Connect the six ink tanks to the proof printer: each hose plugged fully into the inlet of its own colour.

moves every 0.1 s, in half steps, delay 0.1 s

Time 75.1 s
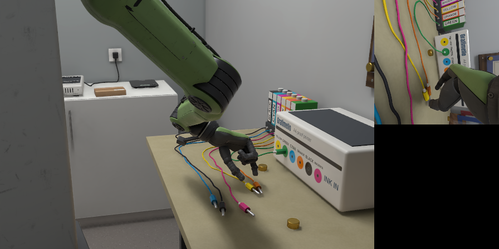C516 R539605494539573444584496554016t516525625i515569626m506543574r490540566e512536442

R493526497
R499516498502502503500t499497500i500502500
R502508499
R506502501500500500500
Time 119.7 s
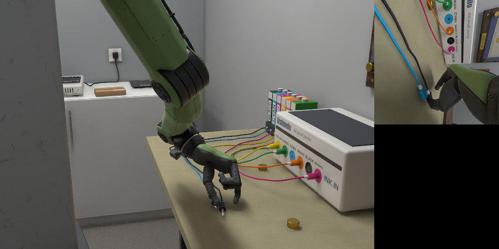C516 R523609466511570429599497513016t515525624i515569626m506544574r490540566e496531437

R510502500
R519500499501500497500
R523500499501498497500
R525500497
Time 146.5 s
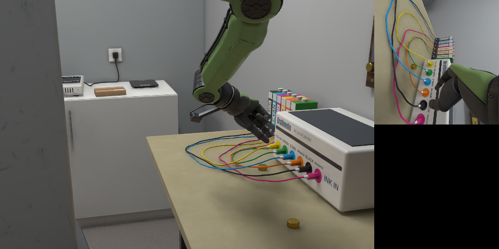C516 R551580499568570477533499594016t515525625i515568626m507543574r490540566e531492440

hold
hold
hold
hold
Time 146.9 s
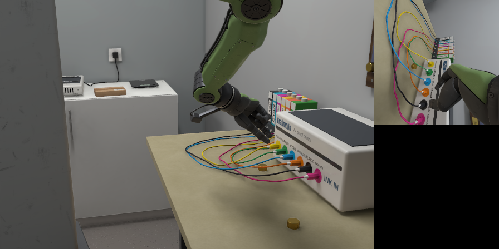C516 R551580499568570477533499594016t515525625i515568626m507543574r490540566e531493440

hold
hold
hold
hold
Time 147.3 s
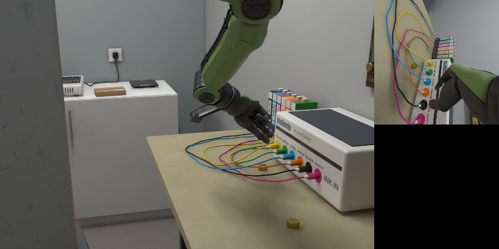C516 R551580499568570477533499594016t515525625i515568626m507543574r490540566e531493440

done
